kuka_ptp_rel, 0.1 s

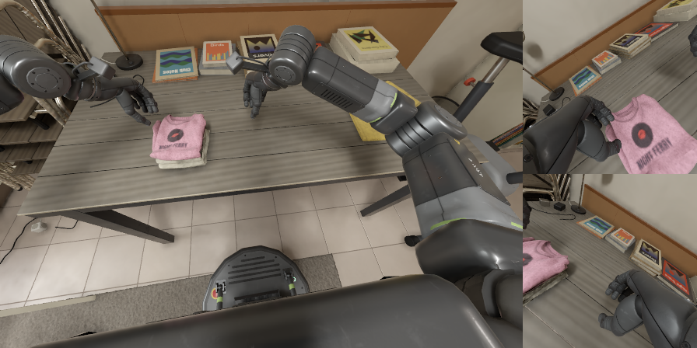R joints 84 31 -66 102 54 -78 60, 570 -50 886, -4 20 -98, 99 15 0, 35, tips 15 22 124, 21 72 125, 4 72 126, -12 73 121, -28 74 109. L joints 111 59 -102 100 84 -50 38, 577 240 887, -4 -20 -98, -98 19 0, 35, tips 15 -22 124, 21 -72 125, 4 -72 125, -12 -72 122, -27 -74 109. Torso joints 181. Base. Head -9 52. Camera 148 -9 1250, 47 -9 -88, -15 -99 3

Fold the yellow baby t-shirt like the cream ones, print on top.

R: GRIP(35.4)
SET_base({forward -1.1, left -26.3, turn_left -0.08})
